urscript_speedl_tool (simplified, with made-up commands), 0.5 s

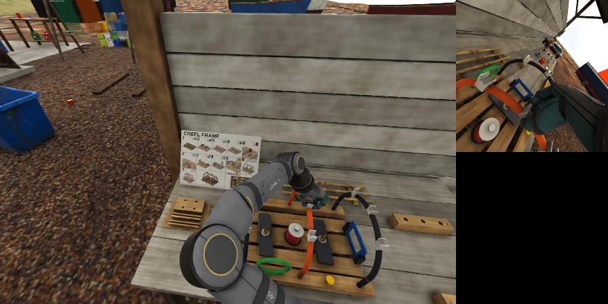R 274 542 362, -1 100 -2, 99 0 -11, 15, tips 13 25 104, 20 53 105, 5 53 106. Base. Camera 817, 0 65 76, 100 0 0

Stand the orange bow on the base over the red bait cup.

speedl(in_tool([0.000, 0.000, -0.067, 0.00, 0.00, 0.00]), a=5)
rq_move(166)
set_thumb([-0.001, -0.013, 0.000])
set_index([0.000, 0.013, 0.000])
set_middle([0.000, 0.013, 0.000])
set_base([0.000, 0.000, 0.000])
